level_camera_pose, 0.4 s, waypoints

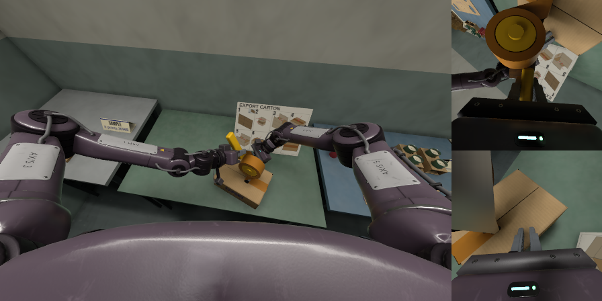R 121 726 387, -62 76 -22, -34 0 94, 11. L 63 549 346, 68 50 54, -73 52 45, 22. Base. Camera 845, 0 84 54, 100 0 0
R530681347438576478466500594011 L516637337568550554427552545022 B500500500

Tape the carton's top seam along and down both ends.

R531683346439576478466500594011 L503641345572546551432561541000 B500501500
